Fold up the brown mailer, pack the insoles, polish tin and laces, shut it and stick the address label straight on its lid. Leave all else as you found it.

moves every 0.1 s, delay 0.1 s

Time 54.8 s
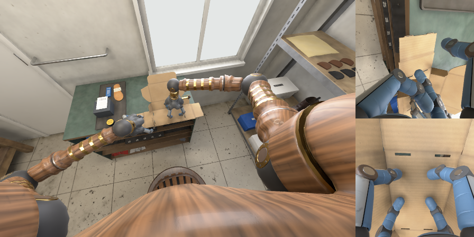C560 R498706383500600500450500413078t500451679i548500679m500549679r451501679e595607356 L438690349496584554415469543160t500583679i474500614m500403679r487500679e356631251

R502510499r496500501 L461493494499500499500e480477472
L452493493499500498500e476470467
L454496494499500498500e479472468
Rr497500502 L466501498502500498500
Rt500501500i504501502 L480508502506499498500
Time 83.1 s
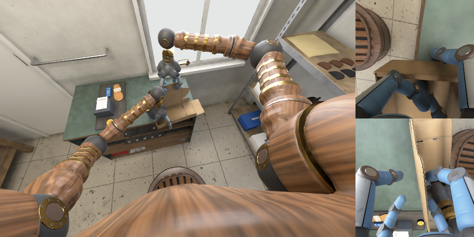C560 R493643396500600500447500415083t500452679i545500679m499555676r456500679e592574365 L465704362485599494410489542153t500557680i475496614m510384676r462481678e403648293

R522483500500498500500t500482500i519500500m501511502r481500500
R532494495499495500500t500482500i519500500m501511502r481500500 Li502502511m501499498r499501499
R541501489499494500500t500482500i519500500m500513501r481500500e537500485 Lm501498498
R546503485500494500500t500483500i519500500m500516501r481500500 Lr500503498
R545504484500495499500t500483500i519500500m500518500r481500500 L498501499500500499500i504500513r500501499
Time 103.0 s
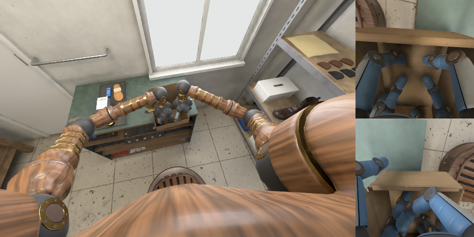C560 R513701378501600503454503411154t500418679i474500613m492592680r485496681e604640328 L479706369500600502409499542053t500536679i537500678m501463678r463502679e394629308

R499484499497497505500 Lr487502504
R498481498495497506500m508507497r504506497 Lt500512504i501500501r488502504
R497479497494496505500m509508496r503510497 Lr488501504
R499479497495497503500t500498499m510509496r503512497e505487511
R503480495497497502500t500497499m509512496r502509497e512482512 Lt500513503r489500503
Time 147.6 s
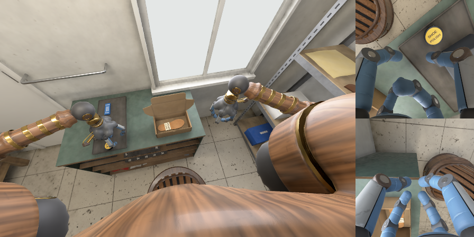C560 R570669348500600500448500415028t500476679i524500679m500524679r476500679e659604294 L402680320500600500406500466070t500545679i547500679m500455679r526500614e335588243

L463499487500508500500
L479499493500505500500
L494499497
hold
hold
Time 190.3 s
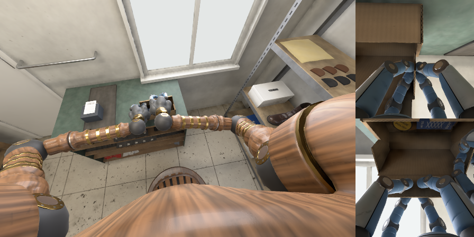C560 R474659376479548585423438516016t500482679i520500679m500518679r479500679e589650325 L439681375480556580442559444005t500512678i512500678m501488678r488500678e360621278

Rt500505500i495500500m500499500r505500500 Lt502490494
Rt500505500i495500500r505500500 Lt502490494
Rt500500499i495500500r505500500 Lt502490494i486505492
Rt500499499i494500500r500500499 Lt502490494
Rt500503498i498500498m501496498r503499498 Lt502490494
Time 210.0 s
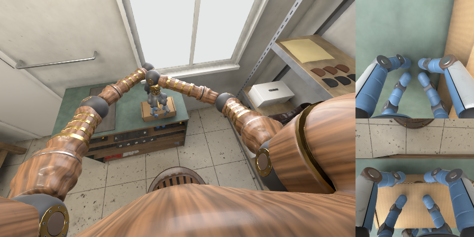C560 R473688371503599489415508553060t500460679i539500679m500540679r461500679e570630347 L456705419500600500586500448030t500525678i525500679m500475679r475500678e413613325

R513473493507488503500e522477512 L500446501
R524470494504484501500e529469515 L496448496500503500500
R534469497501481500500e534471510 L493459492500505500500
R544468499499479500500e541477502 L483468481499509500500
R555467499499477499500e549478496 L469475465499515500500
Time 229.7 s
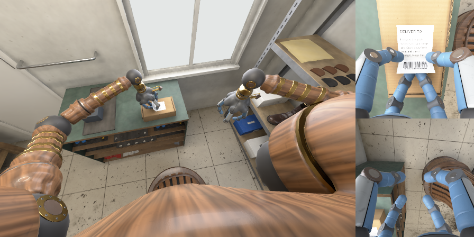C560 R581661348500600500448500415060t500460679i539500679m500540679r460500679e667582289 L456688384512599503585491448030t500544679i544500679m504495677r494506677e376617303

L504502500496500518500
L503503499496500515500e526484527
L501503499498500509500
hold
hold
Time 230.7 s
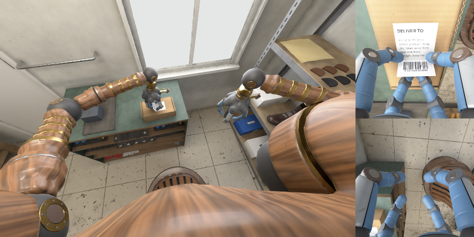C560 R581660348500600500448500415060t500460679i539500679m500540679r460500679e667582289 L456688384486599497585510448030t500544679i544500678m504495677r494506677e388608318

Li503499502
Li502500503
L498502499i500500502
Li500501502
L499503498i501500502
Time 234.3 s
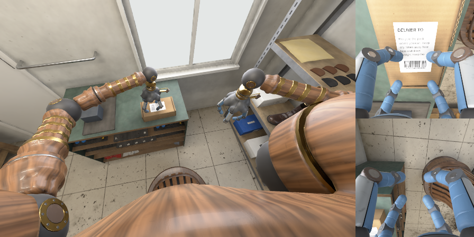C560 R581660348500600500448500415060t500460679i539500679m500540679r460500679e667582289 L457687384487599497585510448081t500546679i547500678m500446679r445500679e387608317

L515501500504500491500t500489497i484500495m500511496r511500496
L515502501503500494500t500501500i501500500m500502500r503500500e503505499
L511503501t500498500i496500499m500509499r508500499
L506505501t500507502i509500503m500498502r498500502
L501507500
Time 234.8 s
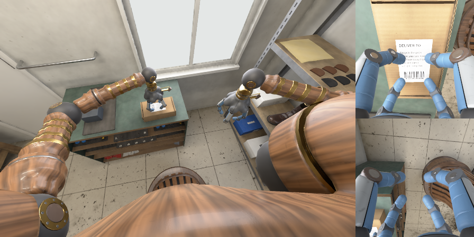C560 R581661348500600500448500415060t500460679i539500679m500540679r460500679e667582289 L465688385498600502586502448066t500543678i541500677m500457677r456500677e387611316

L499506498
L499503498r498500501
L499502498i503500501m500498501
hold
Li503500501m499497501
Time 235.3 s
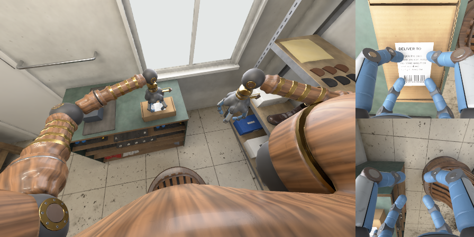C560 R581661348500600500448500415060t500460679i539500679m500540679r460500679e667582289 L465689386499600502586502448072t500546679i545500678m501455678r454500679e387612315

hold
L499503499i504500501
L499504499
Lt500501500m499496501
L499505498i505500502m499496502
hold
Li506500502m499495502
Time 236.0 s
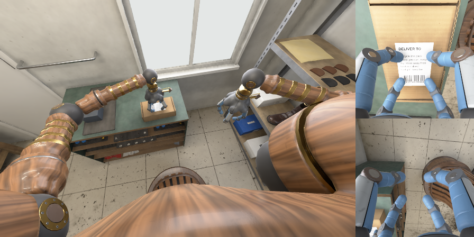C560 R581661348500600500448500415060t500460679i539500679m500540679r460500679e667582289 L465690386498600502586503448072t500546679i545500678m500455678r454500679e387612315

Lr499500501
Lt500501501i506501502
Li507501502m499494502
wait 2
L499498500i507501503m498494502
L499491500500500499500r498501501
L499482499m499497501r499500500
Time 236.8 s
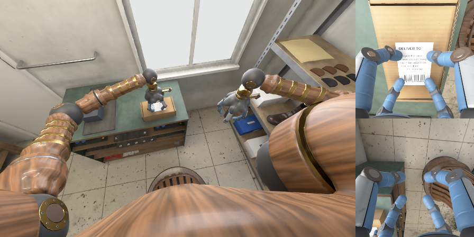C560 R581661348500600500448500415060t500460679i539500679m500540679r460500679e667582289 L465689386499600502586502448077t500547679i550500680m499450680r453500679e387612315

L497473496i497500499m501503499r500500499
L495467491i495499498e491485502
L492464487m501504499e487484499
L488461482t500500499e484485496
L485460478e481485493
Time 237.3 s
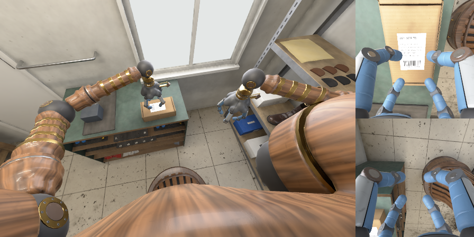C560 R581661348500600500448500415060t500460679i539500679m500540679r460500679e667582289 L462673382499600503586502448075t500547679i548500679m500452679r453500679e382607314

L485461476e481486492
L487466478e485488493
L492479487
L497493495
hold
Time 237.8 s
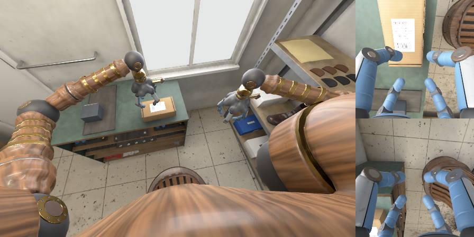C560 R581661348500600500448500415060t500460679i539500679m500540679r460500679e667582289 L457657373500600503586502448074t500547678i548500679m500453679r453500679e373600310

hold
hold
hold
hold
hold
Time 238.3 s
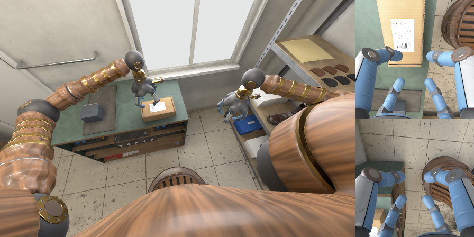C560 R581661348500600500448500415060t500460679i539500679m500540679r460500679e667582289 L457657372499600502586502448074t500547678i548500679m500453679r453500679e373600310

hold
hold
hold
hold
hold
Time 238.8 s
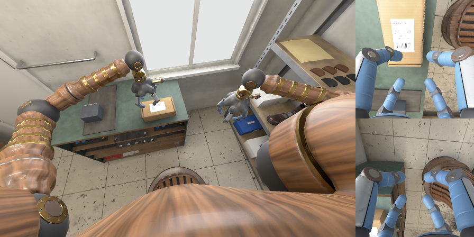C560 R581661348500600500448500415060t500460679i539500679m500540679r460500679e667582289 L457657372499600502586502448074t500547678i548500679m500453679r453500679e373600310

done
